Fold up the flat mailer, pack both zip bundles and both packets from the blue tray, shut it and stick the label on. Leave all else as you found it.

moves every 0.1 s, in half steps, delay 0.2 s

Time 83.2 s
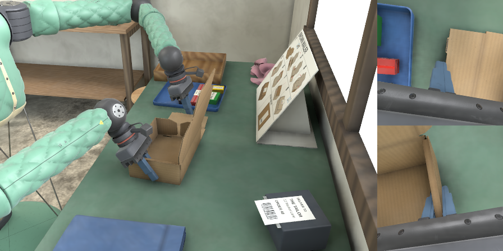C530 R478661451553583485473500404009e373618355 L501661543534593489466501406000e441592667

L492474488488500510500
L491462482478514518500e489494516
L489454473473520525500
L485452462467518534500
L484454450465512540500
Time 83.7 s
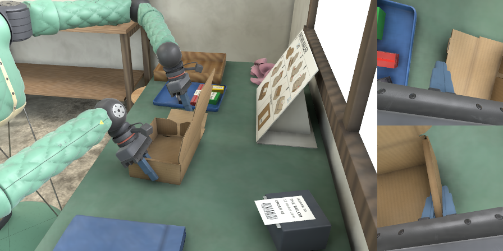C530 R478661451553583485473499404009e374619355 L500656542527594479469488406000e439590669

L484466446465506544500
L486478446465502542500
L489488455471500535500
L493492466476500526540
L494494478485500515540
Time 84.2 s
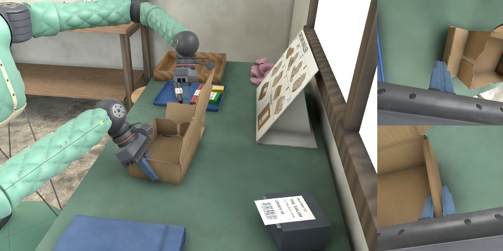C530 R478661451553583485473500404009e374619355 L497647530493587452473452416000e441595667

L498498489493500507540
L499498496500500502540
L498500498500500500540
L496500497500500498540
L496500497500500500540
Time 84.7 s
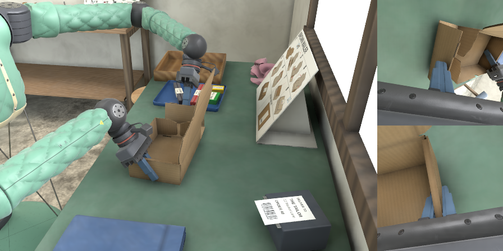C530 R478661451553583485473500404009e374619355 L497646527484582445479443421000e441597666

L496500497500500500540
L498500498500500500536
hold
hold
hold
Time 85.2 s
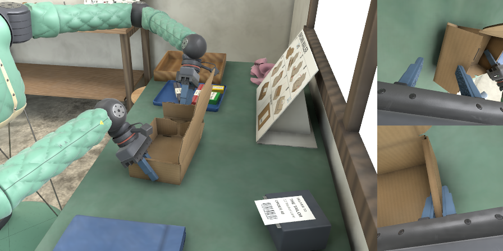C530 R478661451553583485473500404009e374618355 L497647527484582445478442421071e441597666

L497500493498500500500
L497504473487500504500e509520485
L496506450478500506500
L493508433478500506500
L490506427485498503495
L487506430
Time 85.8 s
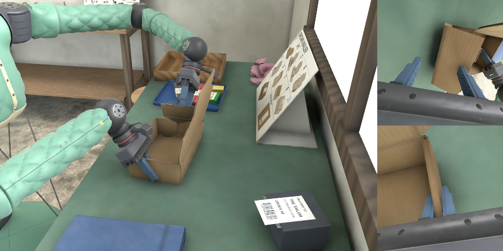C530 R478661451553583485473500404009e374619355 L496647521482575437480434427072e443601664

L486502436498500500486e530514453
L486500446500500500500e527506458
L486498456
L491500474
L495502487
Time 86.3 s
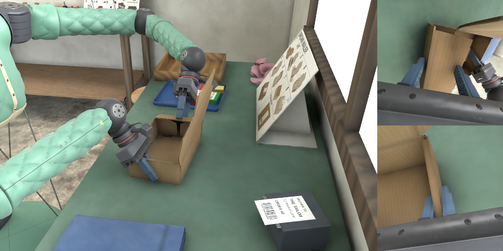C530 R478661451553583485473500404009e374619355 L493648506482572433481431430058e448602655

hold
hold
L498504498510500492496
L499508494520498484493
L498510491527498479500
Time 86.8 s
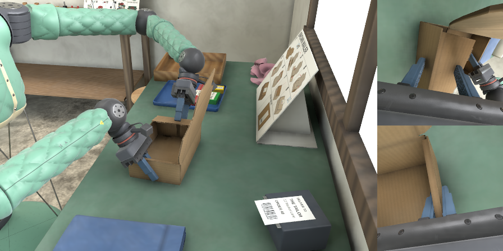C530 R478661451553583485473499404009e374619355 L493648503482572434481431430058e449602653

L497512493531498476495
L499514496532496474500
L499516496528494471493
L498520498527494467494
L496522497525494466493e516480471
